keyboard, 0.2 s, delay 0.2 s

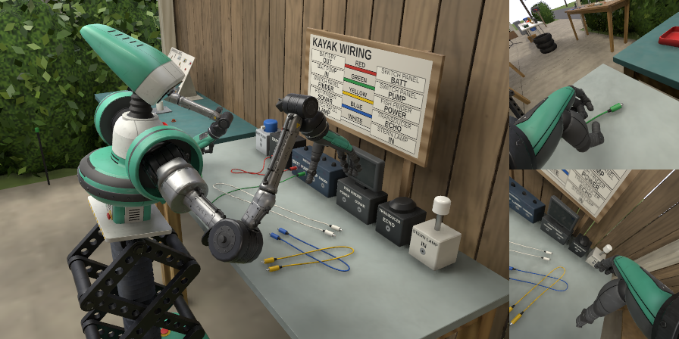R 181 486 1021, 0 100 0, 88 0 48, 96, tips 15 -12 123, 21 106 124, 4 106 125, -13 107 122, -28 104 102. L -234 760 1802, -5 93 37, 99 -1 14, 13, tips 17 -28 106, 17 -67 107, 7 -44 74, -10 -40 66, -21 -39 59. Base. Camera 805, 0 42 91, 100 1 0

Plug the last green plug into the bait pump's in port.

L> a1 w1
